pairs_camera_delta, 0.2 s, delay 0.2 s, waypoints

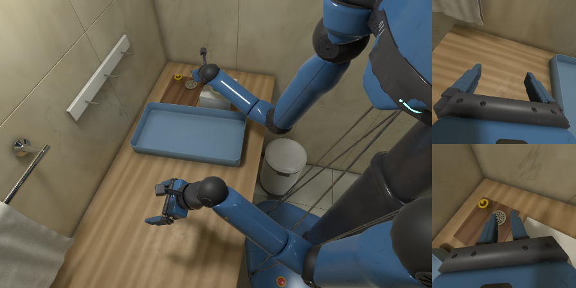R -80 -328 1190, -27 -27 93, 93 -33 18, 30. L -177 176 758, -75 27 60, 14 -82 55, 94. Base. Camera 1700, -4 -56 -83

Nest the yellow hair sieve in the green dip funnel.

R: position x=-75 y=-18 z=+51 rotation rx=+0.9 ry=-3.3 rz=-3.3 | L: position x=+1 y=+0 z=-1 rotation rx=+0.0 ry=+0.5 rz=-0.4 | base forward=+0 left=+0 turn_left=+0.0
